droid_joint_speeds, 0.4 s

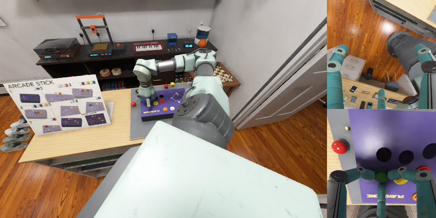R joints 41 80 -51 119 -134 103 -3, 355 -432 81, 0 0 -100, -99 -14 0, 30, tips 0 -23 133, 20 11 133, -20 11 133. L joints 133 40 -94 98 -106 139 -80, 403 206 472, 0 0 -100, 0 -100 0, 142, tips 0 82 147, 71 -41 147, -71 -41 147. Torso joints 397. Base. Head -62 52. Camera 60 -68 605, 28 -55 -79, -89 -46 0

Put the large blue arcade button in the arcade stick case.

[0.37, -0.11, -0.10, -0.60, 0.00, 0.23, -0.62, 0.75, 0.000, 0.000, 0.000, 0.000, 0.000, 0.000, 0.000, 0.000, 0.000, 0.00, 0.00, 0.00, -0.01, 0.00, 0.00, 0.00, 0.00, 0.000, 0.000, 0.000, 0.000, 0.000, 0.000, 0.000, 0.000, 0.000, -0.001, 0.000, 0.000, 0.000, 0.00, 0.00]
